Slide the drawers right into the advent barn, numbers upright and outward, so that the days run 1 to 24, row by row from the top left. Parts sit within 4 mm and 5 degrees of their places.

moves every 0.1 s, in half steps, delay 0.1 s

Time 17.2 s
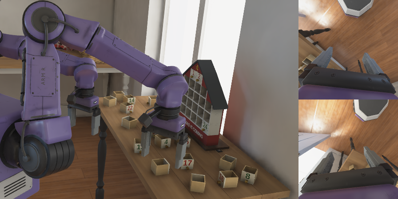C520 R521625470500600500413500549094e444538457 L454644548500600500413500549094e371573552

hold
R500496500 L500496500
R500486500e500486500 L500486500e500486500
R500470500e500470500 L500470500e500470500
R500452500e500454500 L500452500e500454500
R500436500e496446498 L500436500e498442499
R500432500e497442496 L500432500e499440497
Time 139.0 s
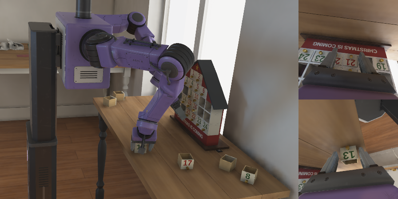C520 R508681595493582557401500488050e527567519 L553665660556582515475500597066e487565705

R499502502500500500490 L457516563500552500500
R500498500500500500490 L455516562500554500500e436494582
R500480500500500500490 L453516561500554500500e435494575
R501458503 L451514560500552500500e433494569
R504432511500504500500 L449510560500552500500e437486558
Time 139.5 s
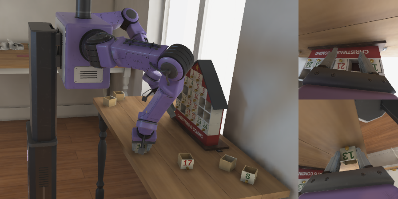C520 R508681595494582557401500489049e527567519 L544668672558582495510500600066e476563721

R511420523500510500500 L447510560500552500500e442482547
R526434551500522500500 L445510560500552500500e446480540
R541458579500534500500 L443510559501552503500e449478535
R552482601500542500500 L443508559501554503500e454480528
R556494611500548500500 L443506559500554500500e460478522
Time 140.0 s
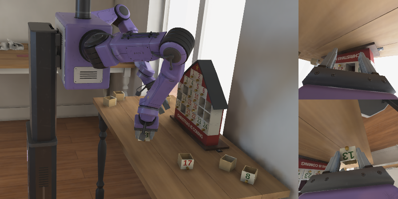C520 R511668602499582557400500498049e528555524 L534670684552582475544499590066e464560730

R555498618500548500500e542520611 L443504559500552500500e467480517
R549496619502550501500 L441504558500552500500e470482514
R547494620502550501500 L435504557501552503500e474486511
R545490619503550499500 L433504558501552503500
R542488620501550498500 L433502556499552502500
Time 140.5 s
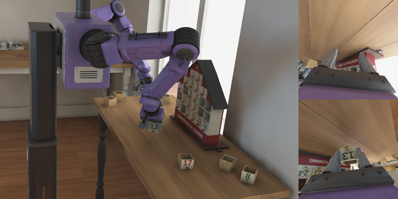C520 R521668624517582555404500530049e536558546 L523671695540582459573499569066e457557734

R538484620501550498500 L433502556500554500500
R532480622500550500500 L432500555500554500500
R528476622500550500500 L430498554500554500500
R524472620502550501500e476508613 L430498554500552500500
R519468617503548499500e471510606 L428498553501552503500
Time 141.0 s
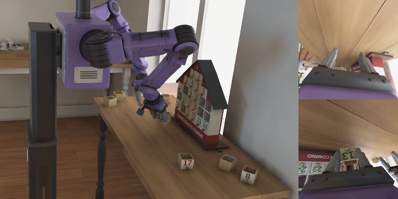C520 R529665647535582546420500560049e536558571 L510671706523582447592499538066e451556737

R513464616502548501500e466514602 L428496553501552503500
R509460615500548500500 L428496553502554501500
R505456615500548500500 L428494553500554500500
R504454612500548500500 L426494552500554500500
R513456603502542501500 L426492552499552502500
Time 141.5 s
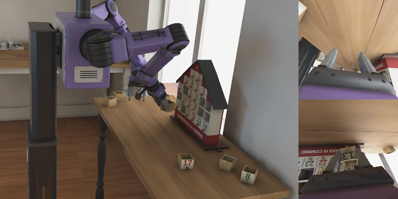C520 R533658670548582532444500583049e529560591 L496671716503582443600499503066e448556739

R524462591502534501500 L426492552501552503500
R531474563502522501500 L425490550502552501500
R530486538 L425490550502552501500
R521494515 L425492551500554500500
L425492551499554502500
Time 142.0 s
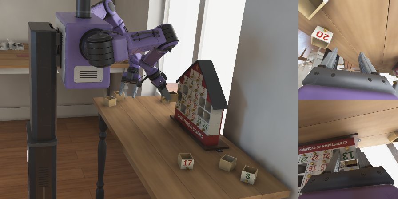C520 R537652687553582521464500593049e521563604 L481669727483582446595499468066e445555740

R504498500501500498500 L425500550499552502500
R502498501 L429506547501550503500
L443510536502538501500
L462510526502526501500e505502498
L480506512500514500500
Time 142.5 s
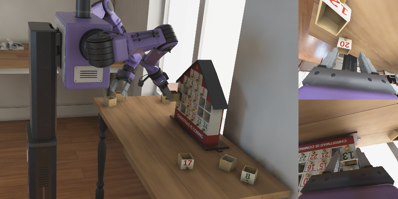C520 R538651687554582521464500593049e520564604 L467669736465582455579500438066e443555740

hold
R501500498
hold
hold
R506500501
R513500502
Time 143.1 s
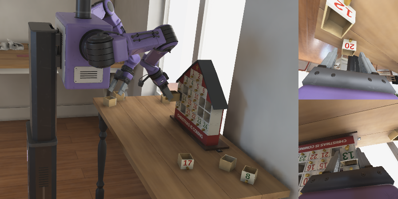C520 R538651687554582521464500593049e521564604 L465670738462582457575500434066e443555740

R522500505498502499500
R528500507
R523500507
hold
hold
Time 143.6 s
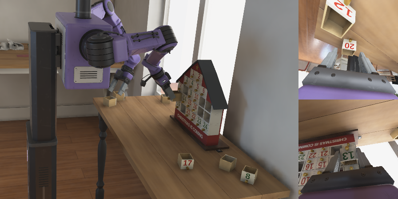C520 R541651688554582520465501594049e520565605 L465670738462582457575500434066e443555740

R502500501
hold
hold
R511500505
R524500510
R532500512
